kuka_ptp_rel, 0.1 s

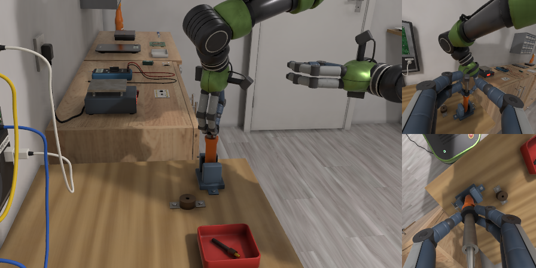R joints -25 25 46 -27 -101 -42, 516 -69 146, 1 0 -100, 36 93 1, 20, tips 0 -20 144, 12 17 146, -12 18 146. L joints -40 -31 94 139 -33 -54, 356 -5 301, 93 -37 -2, -37 -93 -1, 22, tips 0 20 146, 12 -19 147, -12 -19 146. Torso joints 836. Camera 543 773 491, 0 -92 -40, -100 -1 4

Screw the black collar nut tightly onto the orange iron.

R: PTP_REL {A1 1.46, A2 1.47, A3 -2.57, A4 6.61, A5 -1.03, A6 10.03}
R: GRIP(5.2)
L: GRIP(21.9)
